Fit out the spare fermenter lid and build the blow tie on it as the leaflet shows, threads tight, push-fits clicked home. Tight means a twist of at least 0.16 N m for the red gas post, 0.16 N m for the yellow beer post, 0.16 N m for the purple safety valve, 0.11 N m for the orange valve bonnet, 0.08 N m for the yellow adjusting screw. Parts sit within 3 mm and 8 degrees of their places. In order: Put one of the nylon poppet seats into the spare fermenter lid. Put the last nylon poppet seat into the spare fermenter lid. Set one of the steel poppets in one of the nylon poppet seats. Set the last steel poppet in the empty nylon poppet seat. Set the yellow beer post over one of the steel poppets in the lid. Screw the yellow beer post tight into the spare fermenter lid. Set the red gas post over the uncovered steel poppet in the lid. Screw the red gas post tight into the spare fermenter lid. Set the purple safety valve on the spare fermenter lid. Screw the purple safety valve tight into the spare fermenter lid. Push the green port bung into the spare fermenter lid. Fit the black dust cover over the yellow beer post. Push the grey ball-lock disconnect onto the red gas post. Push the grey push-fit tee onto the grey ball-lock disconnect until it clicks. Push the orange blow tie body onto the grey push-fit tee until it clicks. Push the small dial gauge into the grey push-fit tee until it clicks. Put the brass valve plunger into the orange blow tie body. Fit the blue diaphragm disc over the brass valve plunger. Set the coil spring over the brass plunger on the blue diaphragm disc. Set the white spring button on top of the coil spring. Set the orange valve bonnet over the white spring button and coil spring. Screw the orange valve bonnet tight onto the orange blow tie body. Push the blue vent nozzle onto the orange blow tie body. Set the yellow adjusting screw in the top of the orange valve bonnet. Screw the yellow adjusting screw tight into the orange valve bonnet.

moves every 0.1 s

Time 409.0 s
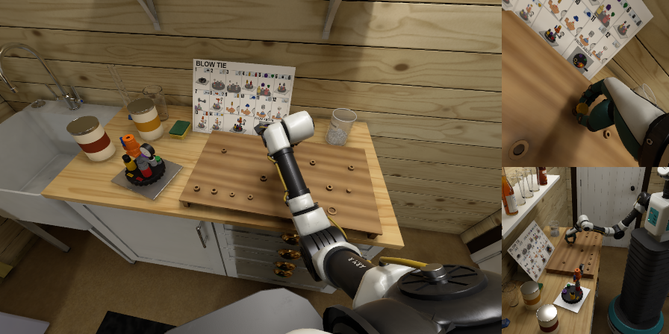C548 R532638393500600500507500600021t515529624i524565625m506565625r490540560l479540554e543621296 E479548

R500458499i499493498r500501497l500500498
R500454499
R499451499
R499452498r500501499l500501499
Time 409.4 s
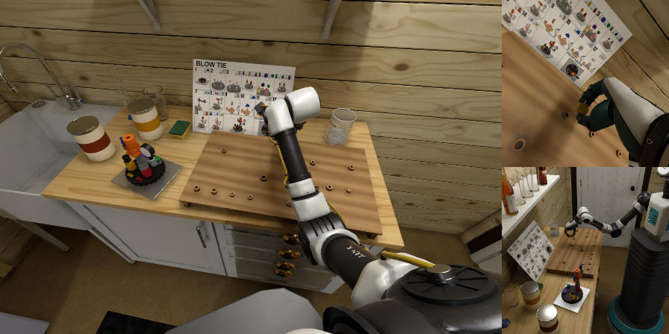C548 R532620393500600500507500600021t515529624i524565625m506565625r490541557l479540552e541616303 E479548

R499452498
R499453498
R499460499r499501499l500501499
R500469499
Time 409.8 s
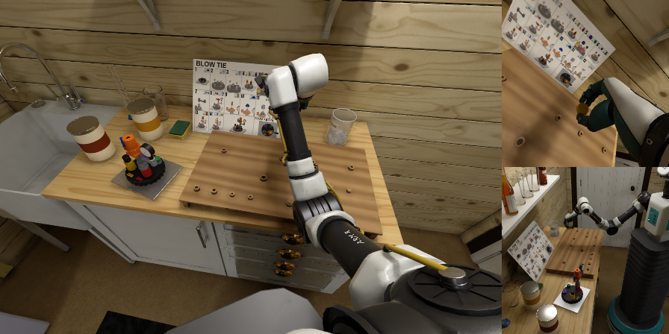C548 R532602393500600500507500600021t515529624i524565625m506565625r490542557l478541551e539608311 E479548

R500483499
R499492498
R499498498
hold
hold
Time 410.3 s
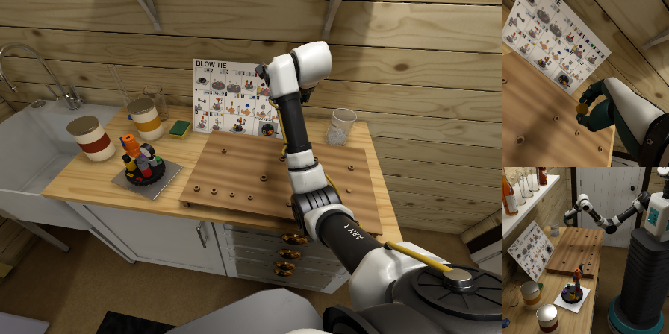C548 R532598392500600500507500600021t515529624i524565625m506565625r490542556l478542551e538606313 E479548

B500501503
B500504513
B500509528
B500514543
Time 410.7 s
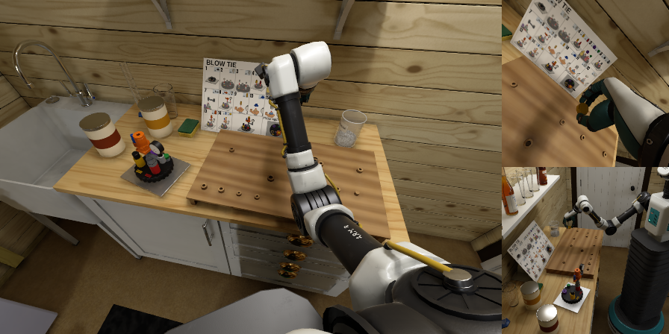C548 R531598392500600500507500600021t515529624i524565625m506565625r490542556l478542551e538606312 E479548

B500517555
B500520565
B499523571
B499524574
